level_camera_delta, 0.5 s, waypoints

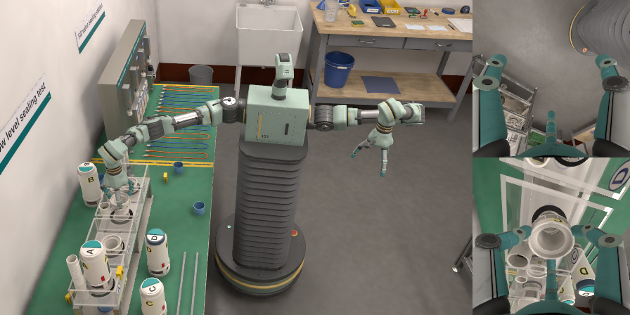R -416 1225 1223, 1 100 0, 96 0 -26, 68, tips 0 -42 144, 37 22 145, -36 21 144. L 604 1058 1320, 0 100 0, -94 0 35, 142, tips 0 82 147, 71 -41 147, -71 -41 147. Base. Camera 1447, 3 63 78, 100 -5 0

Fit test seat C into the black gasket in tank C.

R499512497499499501485t500526492i468480485m530482487 L500500501500500500500 B500500500
